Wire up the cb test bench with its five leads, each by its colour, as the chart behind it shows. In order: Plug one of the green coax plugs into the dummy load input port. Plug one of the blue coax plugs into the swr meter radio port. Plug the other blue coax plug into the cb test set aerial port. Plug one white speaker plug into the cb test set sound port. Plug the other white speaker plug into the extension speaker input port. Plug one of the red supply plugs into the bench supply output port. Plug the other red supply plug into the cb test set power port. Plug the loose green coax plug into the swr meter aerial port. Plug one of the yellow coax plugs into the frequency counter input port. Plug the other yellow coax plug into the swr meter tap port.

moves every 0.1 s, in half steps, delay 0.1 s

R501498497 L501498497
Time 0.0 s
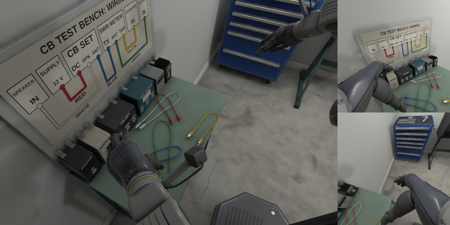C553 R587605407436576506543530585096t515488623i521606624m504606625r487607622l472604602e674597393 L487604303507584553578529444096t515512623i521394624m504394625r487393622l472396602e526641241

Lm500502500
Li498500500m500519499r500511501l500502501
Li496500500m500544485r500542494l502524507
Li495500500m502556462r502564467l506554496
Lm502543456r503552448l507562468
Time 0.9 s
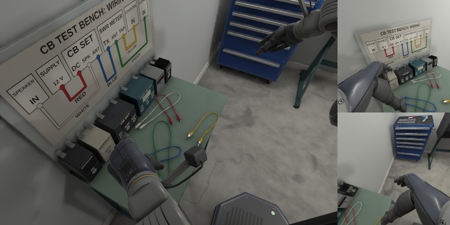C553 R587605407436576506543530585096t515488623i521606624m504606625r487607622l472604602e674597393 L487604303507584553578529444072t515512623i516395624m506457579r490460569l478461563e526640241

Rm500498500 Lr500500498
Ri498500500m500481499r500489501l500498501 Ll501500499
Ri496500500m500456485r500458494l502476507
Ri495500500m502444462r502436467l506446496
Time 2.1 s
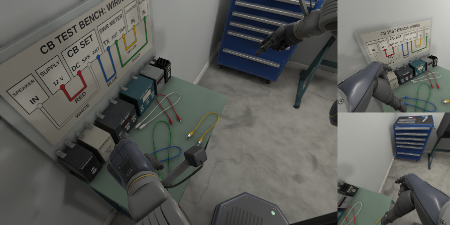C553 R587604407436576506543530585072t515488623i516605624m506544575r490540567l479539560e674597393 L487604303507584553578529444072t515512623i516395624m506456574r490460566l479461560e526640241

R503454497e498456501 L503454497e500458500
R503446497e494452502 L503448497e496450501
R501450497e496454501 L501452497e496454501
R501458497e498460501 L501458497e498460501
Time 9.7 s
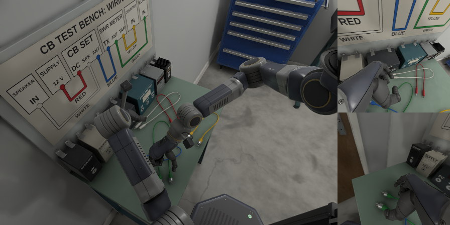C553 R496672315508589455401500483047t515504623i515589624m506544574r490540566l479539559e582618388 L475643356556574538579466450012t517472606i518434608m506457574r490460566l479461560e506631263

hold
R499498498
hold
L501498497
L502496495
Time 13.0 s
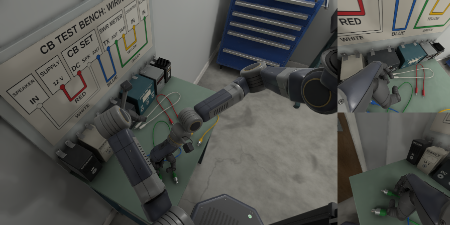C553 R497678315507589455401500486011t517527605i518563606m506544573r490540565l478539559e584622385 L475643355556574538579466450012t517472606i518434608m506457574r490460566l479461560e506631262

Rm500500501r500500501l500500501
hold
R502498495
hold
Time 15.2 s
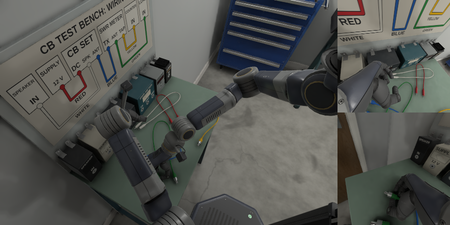C553 R491684310507589455401500484010t518529607i518564608m506543574r490540566l478539560e577624381 L475643355556574538579466449012t517472606i518434608m506457574r490460566l479461560e506631262

Rt500503500i500495500
Ri500495500
R501498497i500495500
Rt499498499i500499499
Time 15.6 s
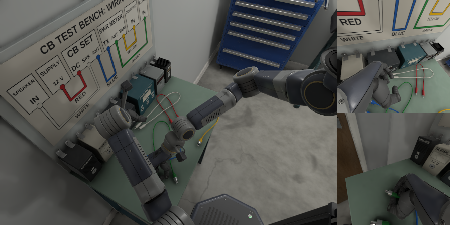C553 R491684310507589455401500484004t518532607i518559608m506543574r490540566l478539560e577624382 L475643355556574538579466449012t517472606i518434608m506457574r490460566l479461560e506631262

R501498497t501508495i502491494m500500499r500500499l501500499
R502488499t502517490i504484489m500500497r500500497l501500497
R502478499t502515493i503487492
R502474499t501510496i502490496m500500497r500500497
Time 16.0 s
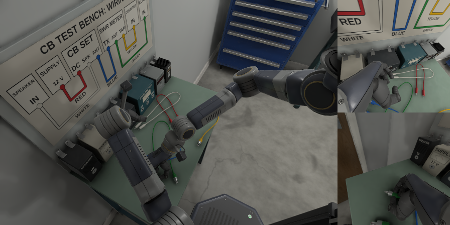C553 R491682310507589455401500484001t518534605i519557606m506543572r490540564l479539558e577624382 L475643355556574538579466450012t517472606i518434608m506457574r490460566l479461560e506631262

R501474497m500500497r500500497l501501497
R501474497i502490495m500500497
R501478497m500500497r500500497
R501486497m500500497r500500497l500500498
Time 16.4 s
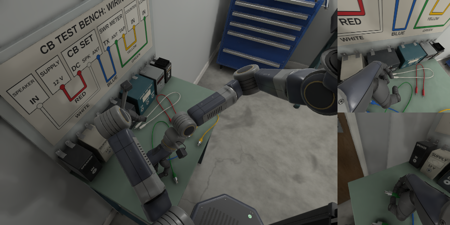C553 R491677310507589455401500484001t518534606i519557608m506543569r490540561l479540555e577622383 L475643355556574538579466449012t517472606i518434608m506457574r490460566l479461560e506631262

hold
Rm500500497r500501497l500500498
hold
R503498501500502500500
R508490510500508500500m500501498r499501499l500501499e511496506
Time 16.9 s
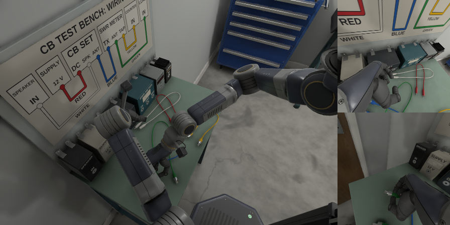C553 R491676310507589455401500484001t518534606i519557608m506543565r490541557l479540552e577622383 L475643355556574538579466450012t517472606i518434608m506457574r490460566l479461560e506631262

R512478521501516497500
R518466536500526496500
R524458546500532494500r500501499l500501499
R526454552499536492500t501511494i502489493m500501500
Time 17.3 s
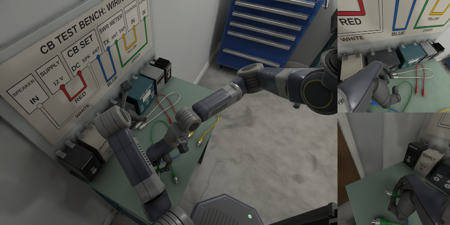C553 R493672315504589455400502496001t518534606i519557608m506544563r490542557l478541552e582622385 L475643355556574538579466449012t517472606i518434608m506457574r490460566l479461560e506631262

R526454550501536491500t502514492i503486491r500501499
R526454550501536491500t502516491i503484490
R526454550502536493500t503518489i504483488r500501500e532496505
R526454550502536493500t503520487i505481486e526494507
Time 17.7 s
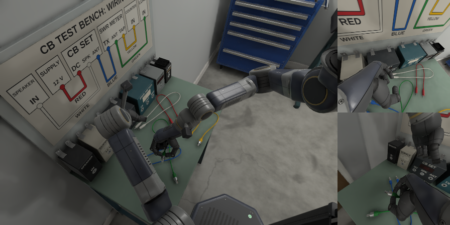C553 R498662327496589454403508523002t518534606i519557607m506545563r490543556l478542551e593624385 L475643355556574538579466449012t517472606i518434608m506457574r490460566l479461560e506631262

R526454552501536491500t503522485i504479484e519494506
R526454552499536492500t503522486i505479485e515492507
R526458552499536492500e515490507
R532472561499536492500e527494503
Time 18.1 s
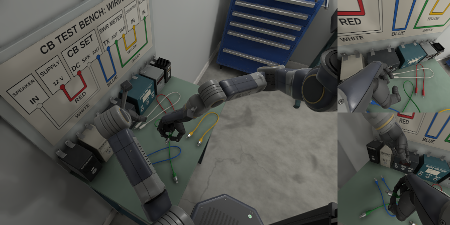C553 R503652339488589457414513549001t518535606i519557607m506545563r490543556l478542551e599622386 L475643355556574538579466449012t517472606i518434608m506457574r490460566l479461560e506631262

R538488571500536494500e546498497
R546506581498536494500t503520487i505480486e564502488
R551520588495534493500t502516490i504484489m500500499r500501499e574502480
R551526588495532493500t501512494i502487493m500500498r500501498l500501499e572504477
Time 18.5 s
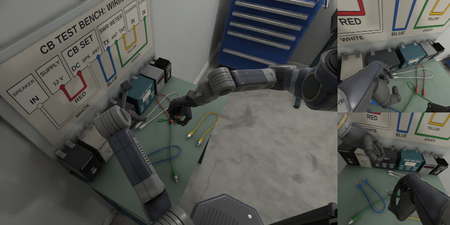C553 R510648352482590459429517568001t518535606i519557607m506545563r490543556l478542551e609622385 L475643355556574538579466449012t517472606i518434608m506457574r490460566l479461560e506631262

R551528588496532495500t501509495i502490494e565502473
R551528588496532495500m500500499r499500500e557500474
R551526588496532495500m500500501l500500501e548498475
R551526588496534495500e539498479
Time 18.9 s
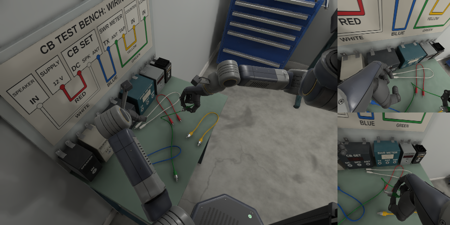C553 R522655375475589461451523584002t517534606i519557607m506545561r490544554l478543550e624623379 L475643356556574538579466449012t517472606i518434608m506457574r490460566l479461560e506631262

R551526588496534495500e531500480
R551526588496532495500e524500484
R549526588496532495500e517498489
R549524588496534495500e509498495
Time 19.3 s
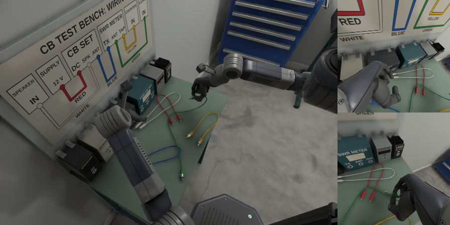C553 R532661395468588465475528593002t518534606i519557607m506545562r489544555l477543551e632622375 L475643356556574538579466450012t517472606i518434608m506457574r490460566l479461560e506631262

R541522585496534495500e497498503
R508514572496536495500e472500521
R472508556495538498500t501511494i502489494l501499500e445502536
R455510549495538498500t502513492i503486492e432502541
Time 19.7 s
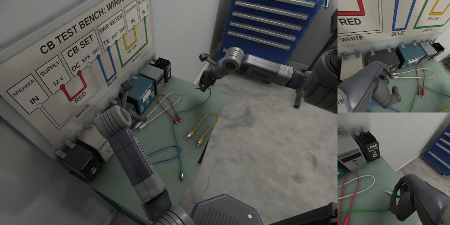C553 R539666414463588470500532595002t518534606i519557607m506545562r489544555l477543551e631622376 L475643356556574538579466450012t517472606i518434608m506457574r490460566l479461560e506631262

R450514549495536498500t501509495i502490495e429498538
R447520552494536500500e424494535
R444524556494536500500t501511494i502489493e418492533
R440528557496534500500t502513493i503486492e410488532
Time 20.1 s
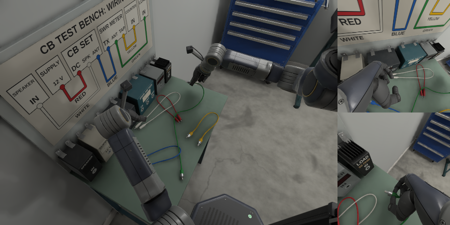C553 R528669426457587477526537589002t518534606i519557608m506545562r489544555l478542551e616622384 L475643356556574538579466450012t517472606i518434608m506457574r490460566l479461560e506631262

R435528555496530501500t502516491i504484490e407484527
R445522542499522503500t502518489i504482488e422484519
R461514526500514500500t502520487i504481486
R481504512500506500500t503522486i505479485
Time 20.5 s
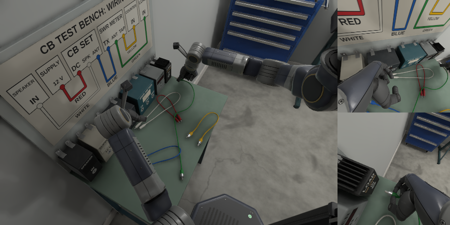C553 R514676438452586483545541580001t518534606i519557607m506545562r489544555l478542551e598619389 L475643356556574537579466450012t517472606i518434608m506457574r490460566l479461560e506631262

R496498501t503520487i505480486
Rt502516490i503484489m500500499l500501499
Rt502512493i503488493r500501499
Rt501509495i502490495r500500499
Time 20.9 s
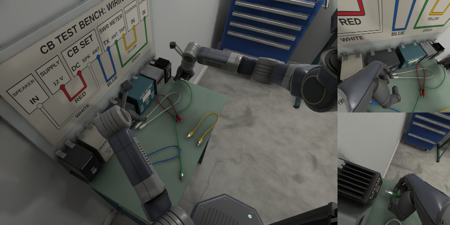C553 R512677440452586484547541578001t518535606i519557607m506545562r489544555l478542550e594618390 L475643355556574538579466450012t517472606i518434608m506457574r490460566l479461560e506631262

R499498498l501500500
R492498501m500500501r500499500
R484496504
R483496506
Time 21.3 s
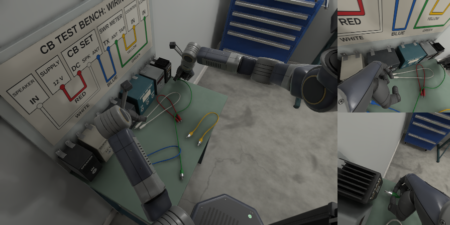C553 R511677440452586484547541578002t518534606i519557608m506545561r489543555l478543550e593617390 L475643356556574538579466450012t517472606i518434608m506457574r490460566l479461560e506631262

R485496506
R489496504
R492496501
R494498502
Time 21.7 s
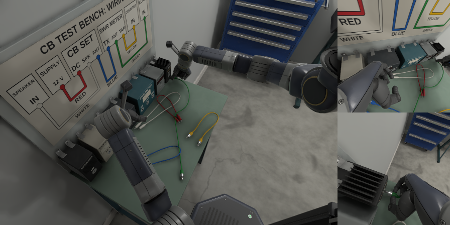C553 R507677442452586484547541578002t518534606i519557608m506545562r490543555l478542550e589616390 L475643356556574538579466450012t517472606i518434608m506457574r490460566l479461560e506631262

R494498502
R494496500t501511494i502488493r500500501l500499501
Rt502513492i502486491 L499500498
Rt503515491i503484490
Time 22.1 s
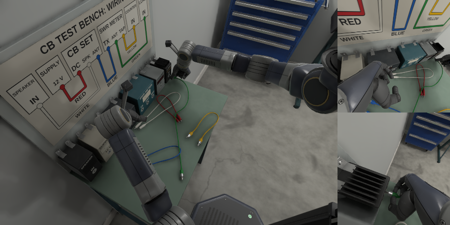C553 R507676442452586484547541578002t517534606i519557608m506545562r490543555l478542550e588615391 L475643355556574538579466449012t517472606i518434608m506457574r490460566l479461560e506631262

Rt503518489i502482487
Rt504520487i503480485
Rt504522485i505479484
Ri505479485
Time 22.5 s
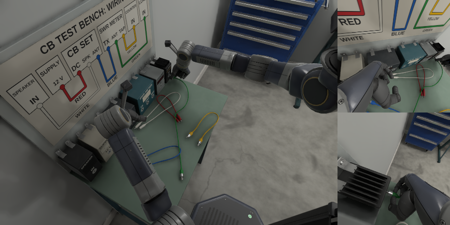C553 R506676442452586484547541578001t517534606i519556607m506545562r490543556l478541551e587615391 L475643356556574538579466449012t517472606i518434608m506457574r490460566l479461560e506631262

hold
hold
R499498498
R497498499
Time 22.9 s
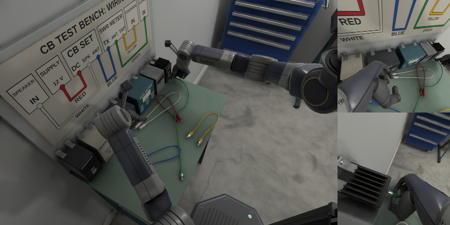C553 R506676442452586484547541578001t518535606i519557607m506545562r490543556l478542551e587615391 L475643356556574538579466450012t517472606i518434608m506457574r490460566l479461560e506631262

R494498500
R490496502
R488496502
R484496504
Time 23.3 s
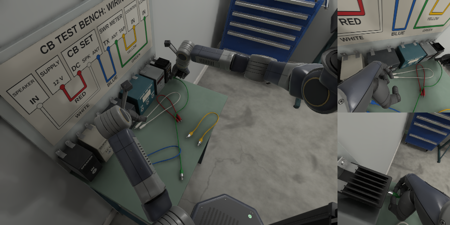C553 R506676443452586484547541578001t517535606i519557607m506545562r490543556l478542551e586615391 L475643355556574538579466449012t517472606i518434608m506457574r490460566l479461560e506631262

R482496505
R482496505
R485494501
hold
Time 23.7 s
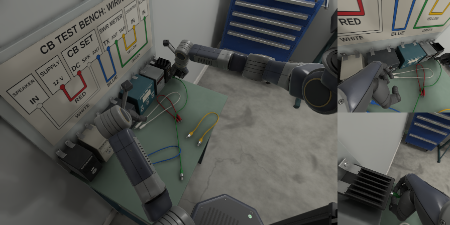C553 R504676443452586484547541578001t516535606i518557607m506545562r490543556l478541551e584614391 L475643355556574538579466449012t517472606i518434608m506457574r490460566l479461560e506631263

R487496501
hold
R489496500
R493496498
R499498498
R504498494
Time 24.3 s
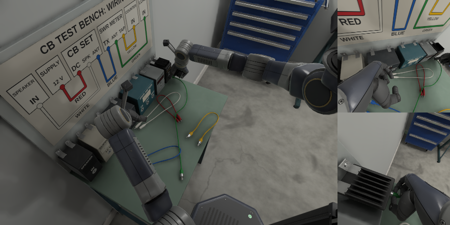C553 R504676443452586484547541578001t516535606i518557608m506545562r490543556l478541551e584614391 L475643355556574538579466449012t517472606i518434608m506457574r490460566l479461560e506631263

R508498493
hold
Rt503517489i504482488r500501499l501501500
Rt503514492i503485491
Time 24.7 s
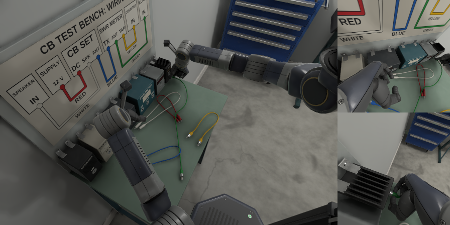C553 R505676443451586484547541579001t518535606i519557607m506545562r490543556l478542551e586615391 L475643356556574538579466450012t517472606i518434608m506457574r490460566l479461560e506631262

Rt503515491i504484490
Rt502512494i503488493
Rt500504498i500496498
R500496496t500499500i500501500
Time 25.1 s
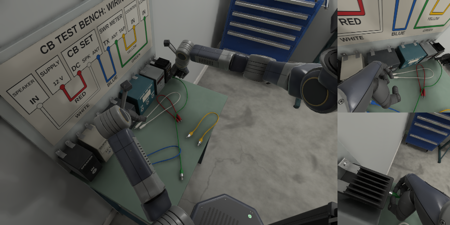C553 R505676443452586484547541579001t518534606i518557608m506545562r490544555l478542551e586615391 L475643356556574538579466450012t517472606i518434608m506457574r490460566l479461560e506631262

Rt500498500i500502500
Rt500497500i500503500
Rt500495501i500504500m500500501r500499501l500499501
R504496499t499495500i499507500m500499505r500498503l500498503
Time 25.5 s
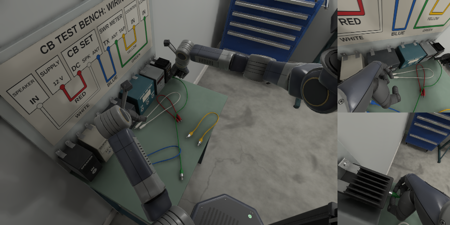C553 R505676443452586484547541578006t518532606i518560608m506545562r490544555l478542551e586615391 L475643356556574537579466449012t517472606i518434608m506457574r490460566l479461560e506631262

R510482503t499498500i499505500m500498507r500497507l501498506e507490506
R516470502503500501500m500498507r500499504l500499503e516488509
R521466498507498502500m500499507r500497504l501498503
R528468489511494502500r500498503l501498503
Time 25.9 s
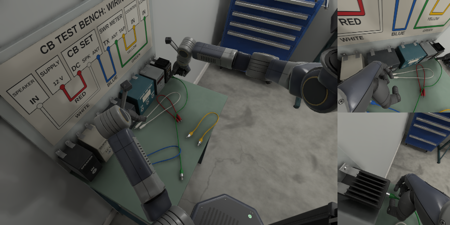C553 R507672444451586485547540579011t517528607i517566608m506543570r490541561l478540555e588614392 L475643356556574538579466450012t517472606i518434608m506457574r490460566l479461560e506631262

R536472478518490502500
R542474469525486503500m500501502r500500502
R545474466526486505500r500501502l500501501
R543474467525486503500l500501501e570520476
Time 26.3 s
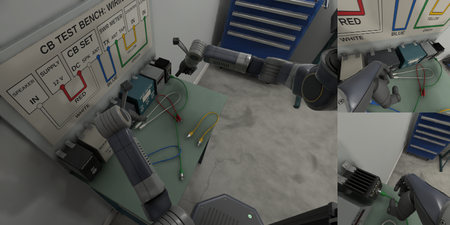C553 R515666440450587494539528588011t517529607i517566608m506543574r490539564l479538558e601618390 L475643356556574537579466449012t517472606i518434608m506457574r490460566l479461560e506631262

R534478472520488503500e553512482
R522486479514492503500r500500501l500500501e535508485
R511492489e514504492
hold
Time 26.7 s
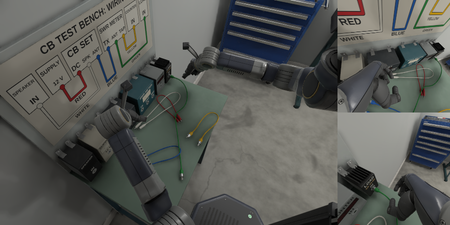C553 R521663435448585502532517593011t517529607i517566608m506544574r490540566l478539559e614621385 L475643356556574538579466449012t517472606i518434608m506457574r490460566l479461560e506631262

hold
R501498497
R499498492t500499500i500501500 L502500493
R493496475503496501500 L498506477499500498500
